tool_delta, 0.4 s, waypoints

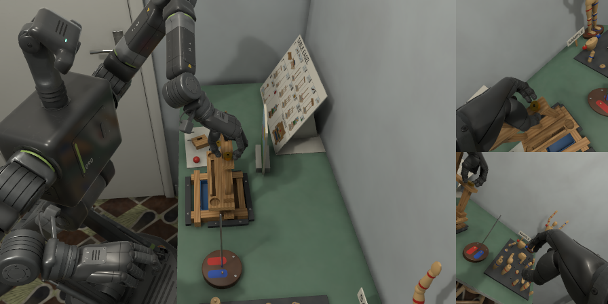R -179 711 373, 42 91 6, 90 -42 14, 46, tips 15 16 124, 24 77 125, 6 77 125, -10 40 66, -21 39 59. L -5 728 725, 1 100 0, -100 1 3, 31, tips 14 -24 124, 24 -69 125, 6 -70 125, -10 -40 66, -21 -40 60. Base. Camera 1021, 0 71 71, 100 0 0

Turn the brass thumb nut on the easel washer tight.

R499500500500500500499t500500500i500500500m500500500r500500500l500500500 L501499500499500393501t500500500m500500500r500500499l500500500 B500500500
